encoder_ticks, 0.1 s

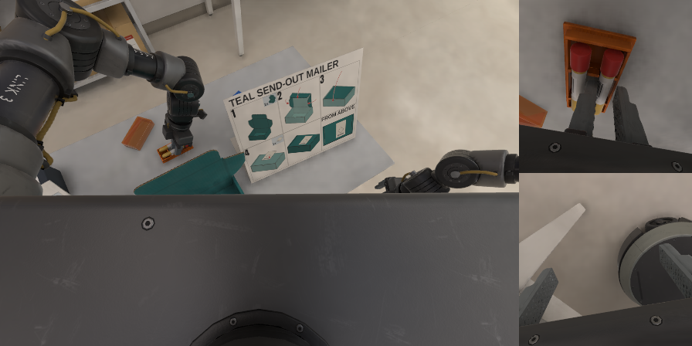R joints 57 66 -118 113 -37 -32 34, 265 -427 749, 0 0 -100, -100 0 0, 110. L joints 82 13 -134 82 -69 4 -79, 452 288 809, -23 38 -90, -87 -50 1, 19. Torso joints 821. Base. Camera 105 -1 1490, 35 0 -94, -1 -100 0
2701,2802,704,3330,1630,1690,2436,110,2982,2196,526,2984,1257,2088,1151,19,821,0,0,2048

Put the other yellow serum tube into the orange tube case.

2701,2802,703,3330,1631,1689,2435,110,3006,2210,535,3017,1246,2090,1162,17,821,0,0,2048
